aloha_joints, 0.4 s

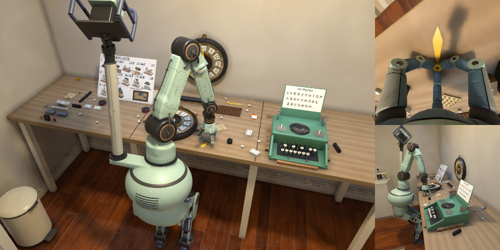R joints 38 15 143 26 14 -95, 203 -188 779, 1 -2 -100, 85 53 0, 13, tips 0 -15 132, 13 8 131, -12 7 132. Torso joints 182. Base. Camera -1045 -431 1858, 77 23 -60, 27 -96 -2
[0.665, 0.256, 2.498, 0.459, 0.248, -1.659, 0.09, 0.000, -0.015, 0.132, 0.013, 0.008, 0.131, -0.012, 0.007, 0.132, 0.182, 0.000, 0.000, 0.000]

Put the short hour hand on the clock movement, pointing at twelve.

[0.674, 0.126, 2.489, 0.303, 0.377, -1.479, 0.00, 0.000, -0.014, 0.132, 0.011, 0.007, 0.131, -0.009, 0.006, 0.131, 0.182, 0.000, 0.000, 0.000]
